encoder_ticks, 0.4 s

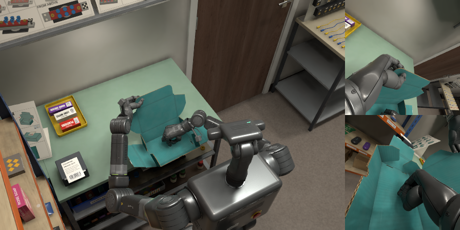R joints 36 22 -43 87 71 -58 -41, 474 -6 874, 7 24 -97, 28 93 25, 0, tips 21 44 80, 19 37 119, 6 44 74, -10 40 66, -22 39 59. L joints 44 22 -26 90 55 -51 80, 615 59 1107, 18 -96 -23, -94 -24 26, 0, tips 18 -48 118, 21 -60 123, 4 -61 123, -12 -64 122, -27 -76 109. Torso joints 357. Base. Camera -396 459 2360, 54 -30 -78, -47 -88 2
2460,2298,1555,3040,2851,1383,1584,0,21,44,80,19,37,119,6,44,74,-10,40,66,-22,39,59,2546,2304,1748,3076,2677,1463,2956,0,18,-48,118,21,-60,123,4,-61,123,-12,-64,122,-27,-76,109,357,0,0,2048

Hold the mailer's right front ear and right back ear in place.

2452,2296,1551,3026,2850,1390,1570,0,21,44,80,15,49,124,6,43,75,-10,40,67,-22,39,60,2447,2378,1749,3220,2729,1569,2792,0,19,-62,110,20,-45,118,4,-54,121,-12,-57,121,-27,-75,109,357,0,0,2048
